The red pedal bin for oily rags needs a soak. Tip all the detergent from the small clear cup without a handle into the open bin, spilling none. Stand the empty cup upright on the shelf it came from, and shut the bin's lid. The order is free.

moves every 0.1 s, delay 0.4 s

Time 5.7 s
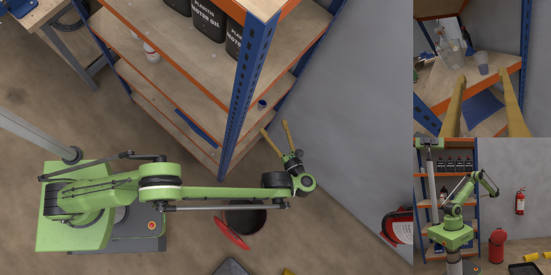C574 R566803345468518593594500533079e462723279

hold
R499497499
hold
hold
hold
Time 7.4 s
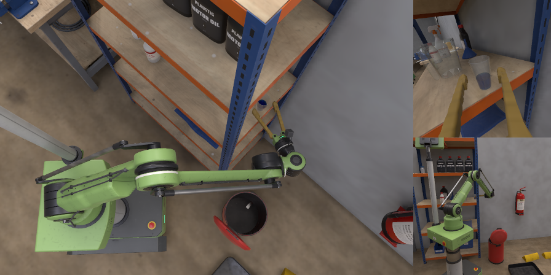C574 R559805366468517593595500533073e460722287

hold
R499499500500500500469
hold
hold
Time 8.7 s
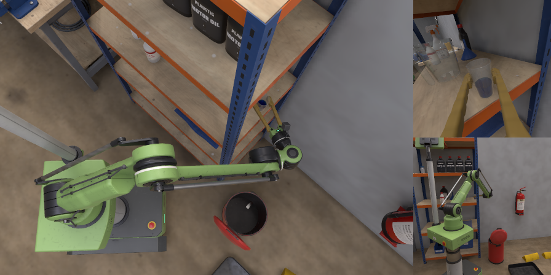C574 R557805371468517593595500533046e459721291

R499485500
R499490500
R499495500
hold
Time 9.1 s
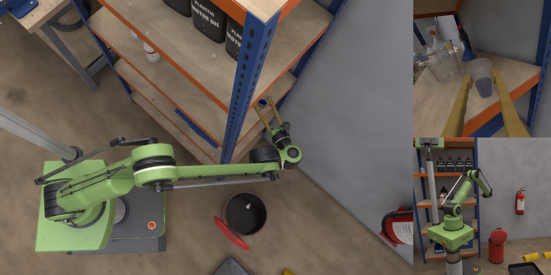C574 R557803371468517593594500533046e458720290

hold
R502498492
R505498484
R508497475
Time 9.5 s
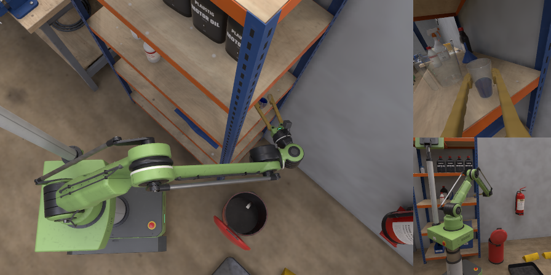C574 R557800371468517593595500533046e457718290

R509498470
R510500463500501500500
R510504457499502500500
R506511453499503500500
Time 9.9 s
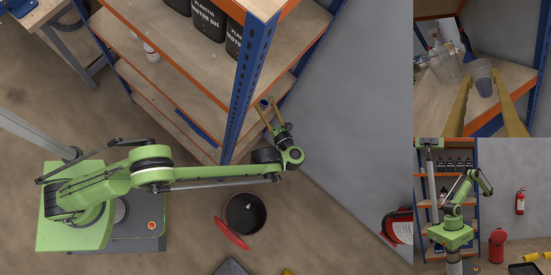C574 R558799368468517593595500533046e457719289

R502519452498505499500
R498525453498507499500
R494529454497507500500
R492532456497507500500
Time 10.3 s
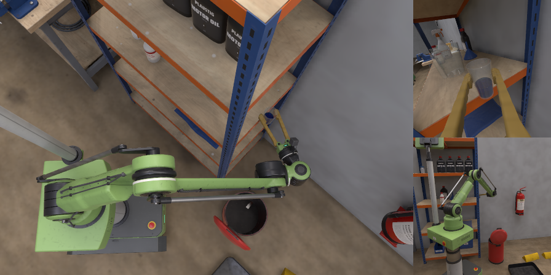C574 R562800352469517594595500531046e459720282

R492532457497507500500
R491532458497507500500
R490533459496507500500
R489534459496506500500
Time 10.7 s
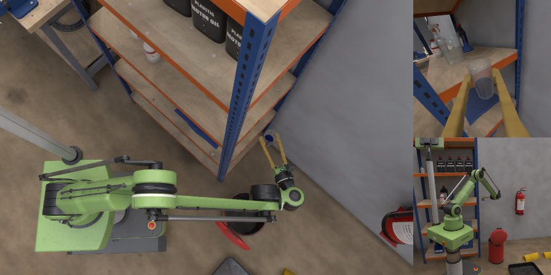C574 R562811332479519596598501522046e459720272

R489534458497505500500
R490534458497504500500
R489534459497504501500
R488534459496503501500
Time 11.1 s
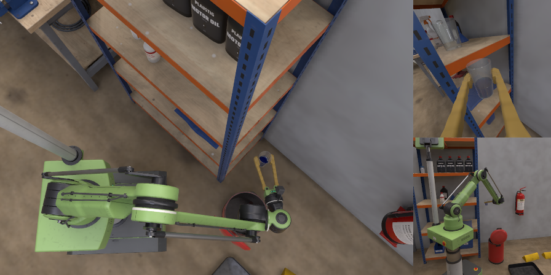C574 R558825314490523597599501510046e460721263

R488534459496502500500
R488533459496502501500
R488534460496502502500
R488537461495501503500
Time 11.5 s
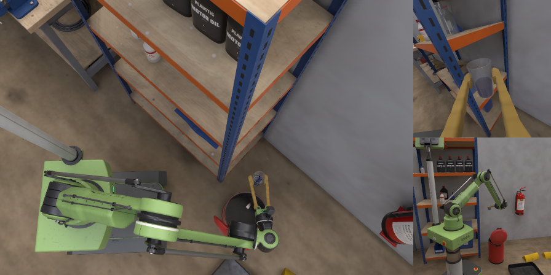C574 R553840296497526597600502503046e462726253

R489540464494501504500
R490542468492502507500
R491544471490504509500
R492544477488505510500
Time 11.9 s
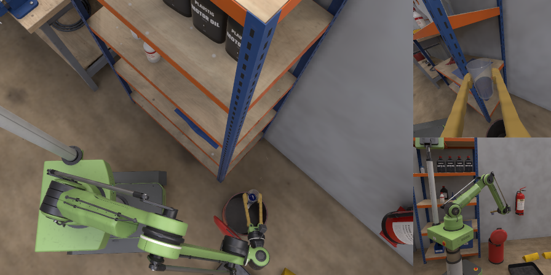C574 R548856279500530595600504498046e465734242

R494541483487505511500
R497533490489505510500
R498527494490505509500
R498522496491505508500
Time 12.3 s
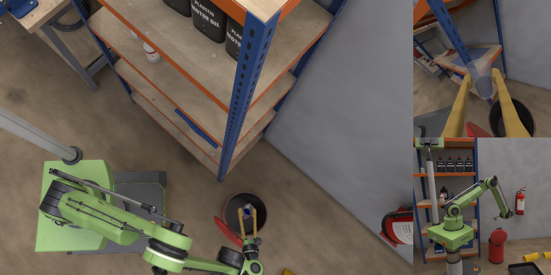C574 R544874265501540592599513494046e467743234

R499519497492504507500
R499516498494504506500
R499513499495504504500
R499506500497502502500
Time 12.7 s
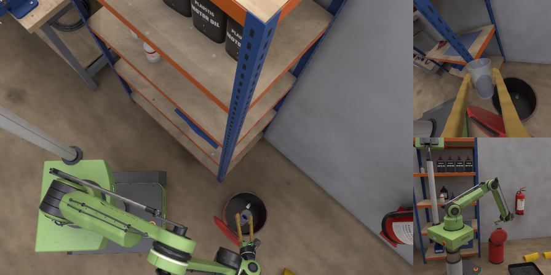C574 R542890259500553585595526483046e469748232

R500501500
hold
R499499500
hold
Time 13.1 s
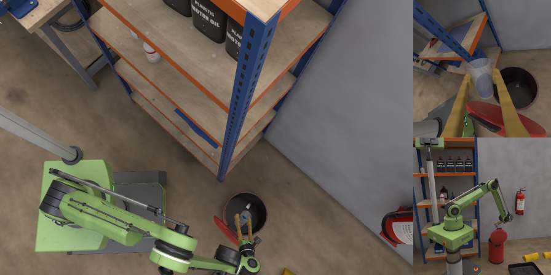C574 R542897258500561579591533475046e471749233

hold
hold
R500499501
hold
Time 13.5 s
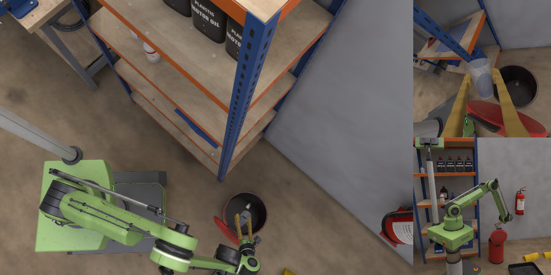C574 R542898259500562579591533474046e471749234

R499499500
hold
hold
R499502502499504506500
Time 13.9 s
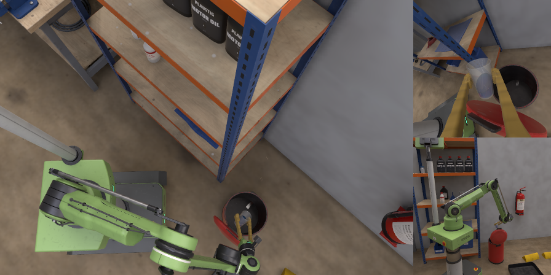C574 R542898259500562579591533474046e471750234

R499505503498508512500
R499506504497510515500
R499506504497511516500
R499506505497512516500
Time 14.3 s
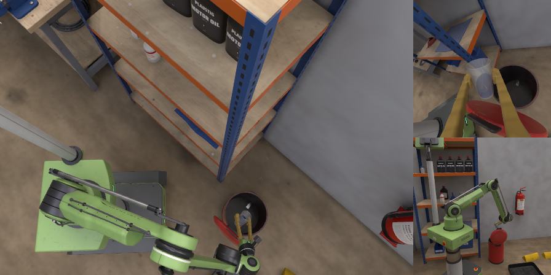C574 R542898259500562579591533474046e471750234

R500507504498512516500
R500506504498512515500
R500506504497511515500
R499506504497511516500
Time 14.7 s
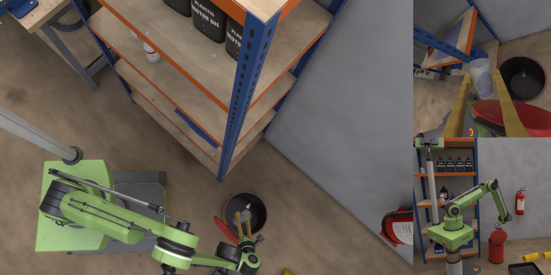C574 R542901260498564577578550461046e472751235

R500506504498512516500
R501506504498512515500
R501505504497512515500
R500505504497512515500
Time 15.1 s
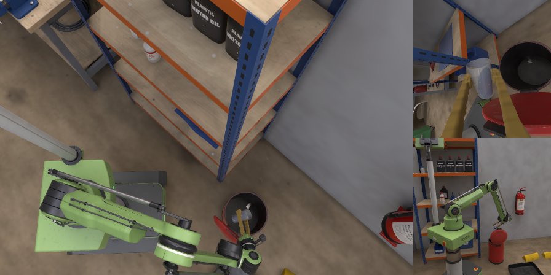C574 R542904262496566575556564447046e473752237

R500505504497513515500
R501505504498512515500
R502504504498512515500
R502504504498512515500
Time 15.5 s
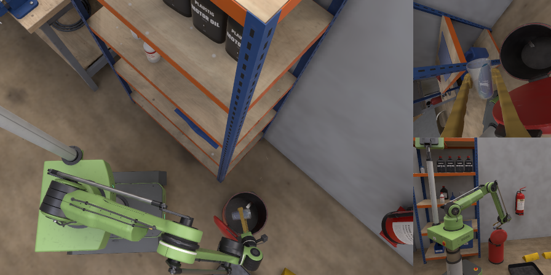C574 R543907264493567574530572437046e475755239

R501505504497513515500
R501505503497513515500
R502504503497512515500
R502504503498512515500
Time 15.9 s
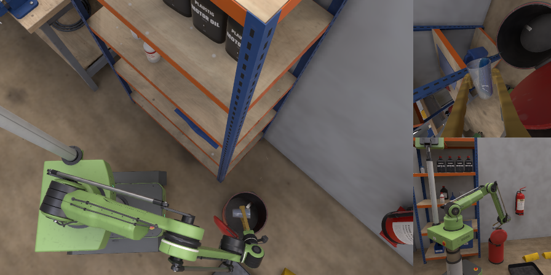C574 R543910266491568573501573432046e476757240

R502504504498512515500
R503503503498513515500
R503503503497513515500
R503503503497512515500
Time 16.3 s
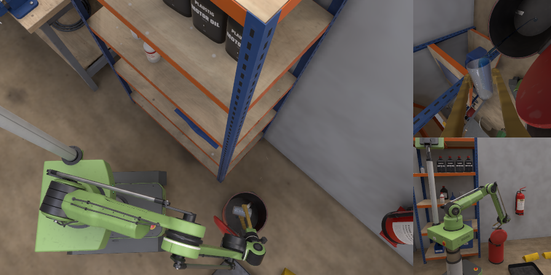C574 R544912267489568572472568432046e477759241

R503503504497512515500
R504503504498512515500
R503503503498512515500
R503503502498512514500
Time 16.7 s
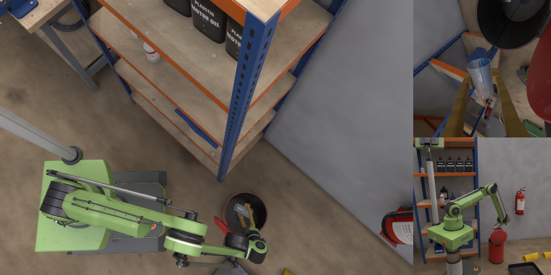C574 R546914269487568572445556438046e479762242

R503502502498510512500
R502500502499506507500
hold
hold
